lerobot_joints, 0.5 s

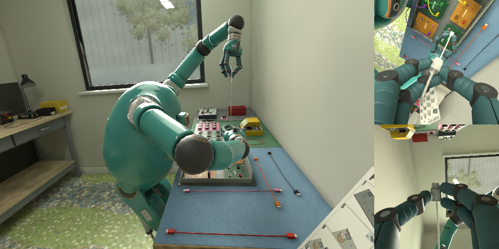R joints 72 73 -75 120 17 30 -39, 385 -13 195, -3 100 1, -100 -3 0, 10, tips 0 -15 146, 12 13 147, -12 13 146. L joints 152 60 -95 88 -30 88 87, 389 35 441, -16 -33 -93, 88 38 -29, 0, tips 0 11 145, 12 -13 147, -12 2 144. Torso joints 438. Base. Camera 305 -937 501, -13 95 -28, 99 11 -8
{"right_j1.pos": 72.2, "right_j2.pos": 72.9, "right_j3.pos": -74.8, "right_j4.pos": 120.4, "right_j5.pos": 17.0, "right_j6.pos": 30.5, "right_j7.pos": -38.6, "right_grip.pos": 8, "right_thumb_x.pos": 0.0, "right_thumb_y.pos": -14.9, "right_thumb_z.pos": 145.7, "right_index_x.pos": 11.5, "right_index_y.pos": 12.6, "right_index_z.pos": 146.7, "right_middle_x.pos": -11.5, "right_middle_y.pos": 12.6, "right_middle_z.pos": 146.2, "left_j1.pos": 152.0, "left_j2.pos": 59.8, "left_j3.pos": -94.7, "left_j4.pos": 88.3, "left_j5.pos": -30.0, "left_j6.pos": 88.4, "left_j7.pos": 87.1, "left_grip.pos": 0, "left_thumb_x.pos": 0.0, "left_thumb_y.pos": 10.7, "left_thumb_z.pos": 144.6, "left_index_x.pos": 11.5, "left_index_y.pos": -13.4, "left_index_z.pos": 147.1, "left_middle_x.pos": -11.5, "left_middle_y.pos": 1.7, "left_middle_z.pos": 144.0, "t1.pos": 437.6, "forward.pos": 0.0, "left.pos": 0.0, "turn_left.pos": 0.0}

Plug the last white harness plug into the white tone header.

{"right_j1.pos": 72.4, "right_j2.pos": 72.9, "right_j3.pos": -74.9, "right_j4.pos": 120.4, "right_j5.pos": 16.9, "right_j6.pos": 30.6, "right_j7.pos": -38.3, "right_grip.pos": 27, "right_thumb_x.pos": 0.0, "right_thumb_y.pos": -27.6, "right_thumb_z.pos": 145.4, "right_index_x.pos": 11.5, "right_index_y.pos": 26.2, "right_index_z.pos": 146.7, "right_middle_x.pos": -11.5, "right_middle_y.pos": 25.2, "right_middle_z.pos": 146.2, "left_j1.pos": 151.9, "left_j2.pos": 59.8, "left_j3.pos": -94.7, "left_j4.pos": 88.3, "left_j5.pos": -30.0, "left_j6.pos": 88.3, "left_j7.pos": 87.0, "left_grip.pos": 0, "left_thumb_x.pos": 0.0, "left_thumb_y.pos": 1.7, "left_thumb_z.pos": 140.9, "left_index_x.pos": 11.5, "left_index_y.pos": -2.1, "left_index_z.pos": 142.5, "left_middle_x.pos": -11.5, "left_middle_y.pos": 4.0, "left_middle_z.pos": 143.0, "t1.pos": 437.6, "forward.pos": 0.2, "left.pos": 0.0, "turn_left.pos": 0.0}
